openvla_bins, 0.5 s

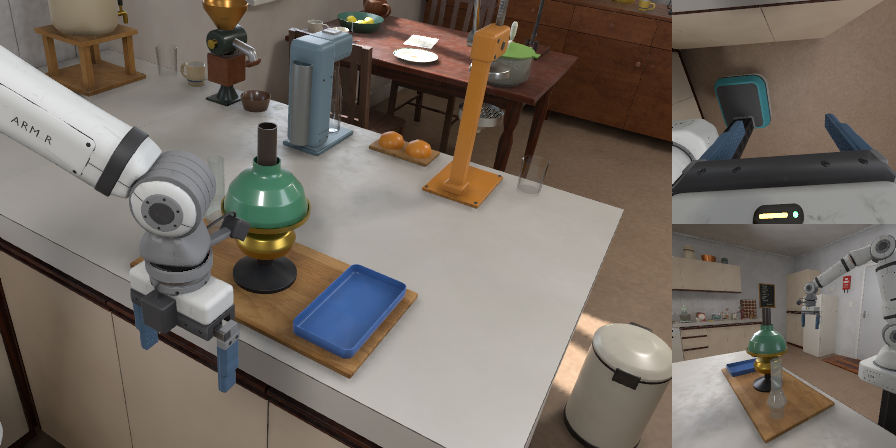R -177 159 721, -8 84 53, 86 33 -39, 110. Base. Camera 734, 8 -84 -53

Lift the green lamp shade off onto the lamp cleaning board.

128 128 128 128 128 128 255 188 128 128
